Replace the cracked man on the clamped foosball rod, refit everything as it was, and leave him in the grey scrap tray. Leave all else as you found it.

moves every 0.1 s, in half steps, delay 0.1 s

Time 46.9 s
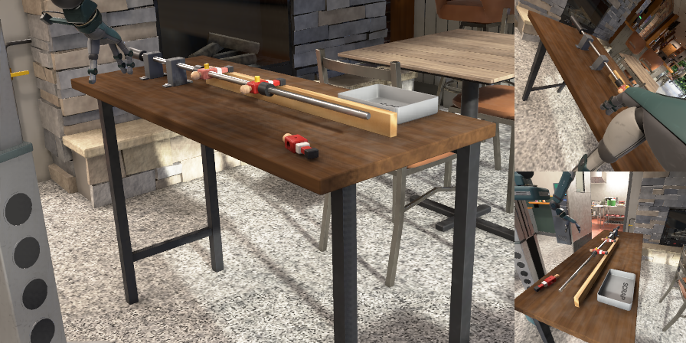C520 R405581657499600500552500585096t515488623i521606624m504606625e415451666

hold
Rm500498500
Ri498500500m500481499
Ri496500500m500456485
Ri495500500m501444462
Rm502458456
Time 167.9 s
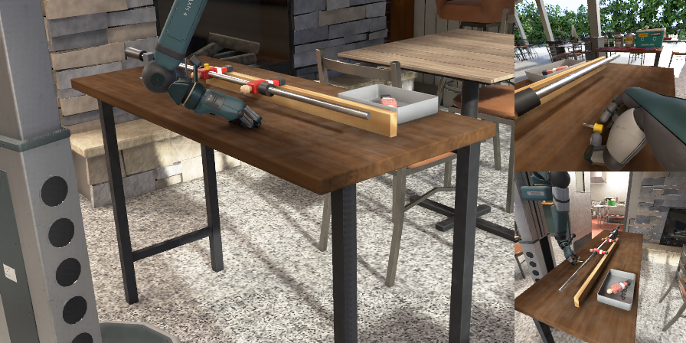C520 R488611631546571553575500434012t518528606i517567607m506543574e474494621

hold
Ri501495500
hold
Rt500501500i501495500
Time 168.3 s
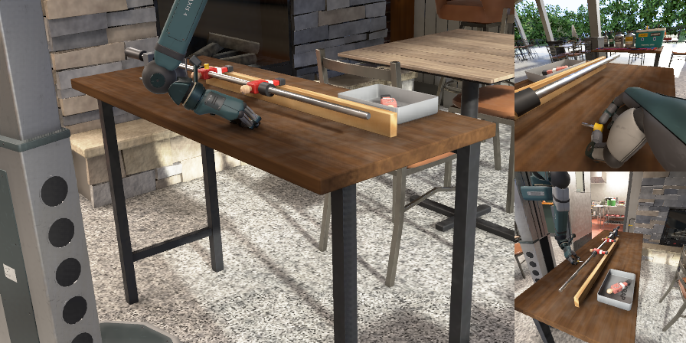C520 R488611631546571553575500434004t518533606i518561608m506543574e474494621

Rt499502500i500495500
Rt499503500i500495500
Rt500499500i500499500
Rt500502498i500498498m500500499
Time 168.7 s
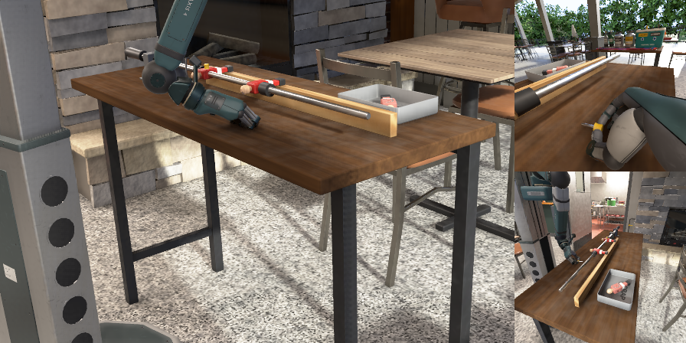C520 R488611631546571553575500434002t518534607i518558608m506543574e474494621

Rt500504497i501496497m501500497
Rt500505497
Rt500505498i501495498m500500497
Rt500503499i500496499m500500497
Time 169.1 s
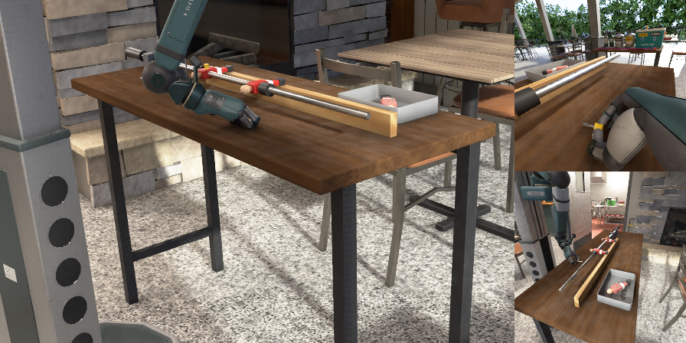C520 R488611631546571553575500434001t518534605i519557607m507543571e474494621

Rm500500497
Ri500497499m500500497
Ri501496499m500500497
R499496502498498499500t500504498i501495498m500500497
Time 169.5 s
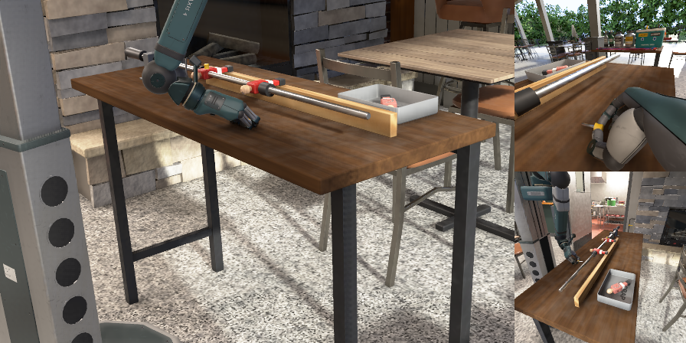C520 R488611631546571553575500434001t518534606i518557608m506543567e474494621

R503474505494494500500t500505498m500500497
R505446510488488498500t500504498
R504418514480482498500t500502499i500497498m500501498
R505402518475478498500m500501500
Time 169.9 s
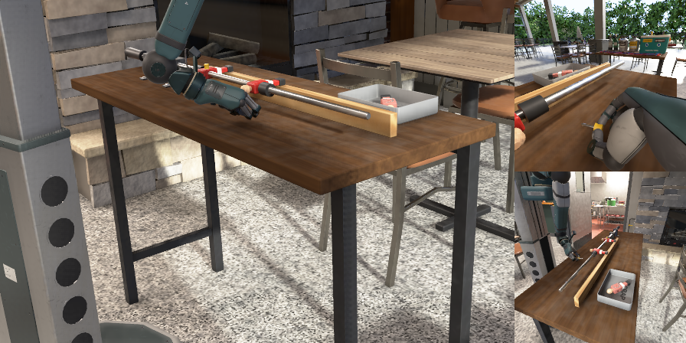C520 R488601632543575550580494441001t518534606i518557608m506543564e476484622

R507396523470472496500
R508406526466468495500t500503499i501496498m500501500
R507432530462466494500
R507462532460464493500t500504498i501495497m500501499
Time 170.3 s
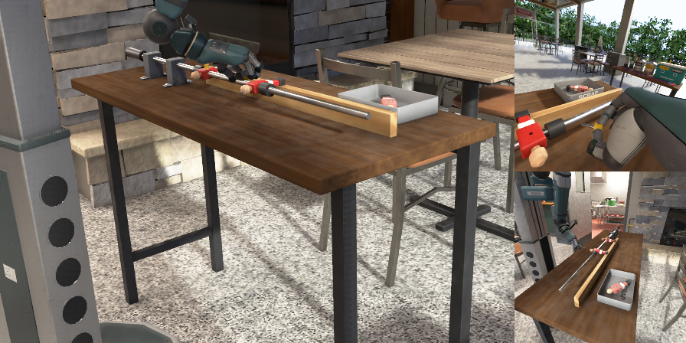C520 R489583636536585539590479462002t518534606i519557608m506545564e475463627

R507484532460464493500i501496498
R508494532461464491500t500502499i500497499
R508498532461464491500i500498499m500499501
R507498532461464491500m500499502
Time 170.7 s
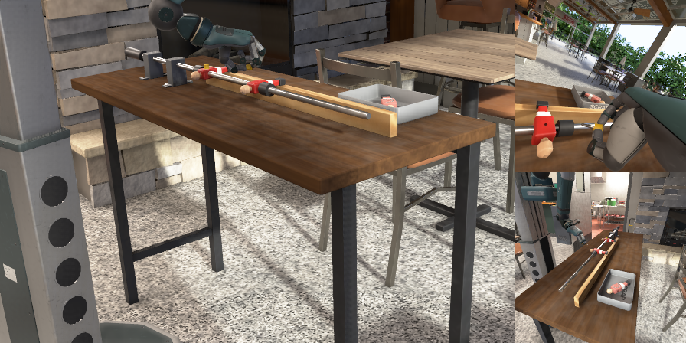C520 R491581642532592522595468495002t518534606i518557608m506545563e474458633

R505498531461464491500
R505498529459464489500m500500502
R505498531460462487500
R505500531462464488500
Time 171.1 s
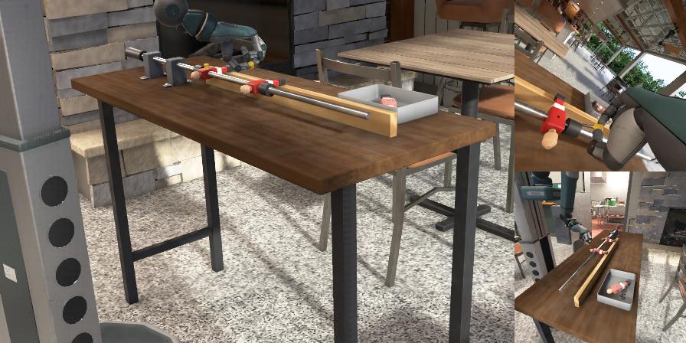C520 R492580647536593504589464529002t518534606i518557608m506544566e472456638

R505500531462464488500
R503500530460464487500
R503500528461464485500
R503500528463464486500
